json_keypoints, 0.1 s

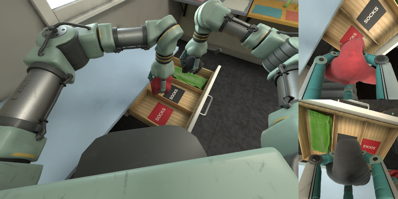R 547 -288 944, 0 0 -100, -51 86 0, 35, tips 0 -31 147, 21 12 147, -19 11 146. L 440 -113 944, 0 0 -100, 47 -88 0, 35, tips 0 31 147, 20 -11 146, -20 -11 146. Base. Head -8 56. Camera 97 -13 1366, 55 -8 -83, -14 -99 0
{"right": {"points": [547.5, -288.7, 1063.6, 561.4, -312.0, 943.6, 533.5, -264.9, 943.7], "thumb": [0.0, -30.6, 146.9], "index": [20.7, 11.6, 146.8], "middle": [-18.7, 11.0, 146.3]}, "left": {"points": [440.7, -112.9, 1063.9, 453.3, -136.8, 943.8, 427.5, -88.4, 944.0], "thumb": [0.0, 31.2, 146.6], "index": [19.6, -11.2, 146.4], "middle": [-19.6, -11.0, 146.4]}, "base": [0.0, 0.0, 0.000], "head": [-0.141, 0.978]}

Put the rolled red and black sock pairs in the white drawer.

{"right": {"points": [542.7, -295.7, 1040.0, 556.2, -318.2, 919.9, 529.3, -272.7, 920.0], "thumb": [0.0, -30.4, 146.9], "index": [19.4, 11.2, 146.1], "middle": [-17.7, 10.4, 145.9]}, "left": {"points": [438.2, -118.3, 1039.6, 450.6, -141.6, 919.5, 425.2, -94.1, 919.7], "thumb": [0.0, 30.6, 145.8], "index": [18.5, -10.8, 146.1], "middle": [-18.8, -10.6, 146.2]}, "base": [0.0, 0.1, 0.000], "head": [-0.143, 0.978]}
